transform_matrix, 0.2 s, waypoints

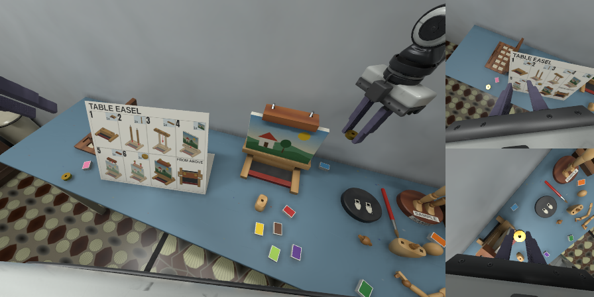R 518 -328 256, -1 1 -100, -94 -34 1, 30. L 421 451 361, 48 0 -88, 26 -96 14, 40. Base. Camera 146 7 608, 63 6 -78, 9 -100 0
right matrix: 0.340 -0.941 -0.012 0.518 -0.941 -0.340 0.008 -0.328 -0.012 0.008 -1.000 0.256; gripper: 0.030
left matrix: 0.839 0.259 0.479 0.421 0.295 -0.955 0.001 0.451 0.458 0.140 -0.878 0.361; gripper: 0.040
base: 0.000 0.000 0.000

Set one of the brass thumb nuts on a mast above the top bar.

right matrix: 0.483 -0.876 -0.004 0.543 -0.876 -0.483 0.008 -0.293 -0.009 0.000 -1.000 0.282; gripper: 0.000
left matrix: 0.839 0.259 0.479 0.421 0.295 -0.955 0.000 0.451 0.458 0.141 -0.878 0.361
